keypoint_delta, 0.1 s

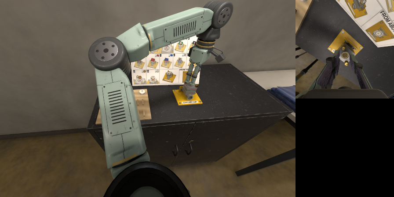R 215 300 434, -1 100 -1, 70 1 71, 28. Camera 422, 0 71 71, 100 0 0

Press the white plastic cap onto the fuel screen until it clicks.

R471485503491499487509499514
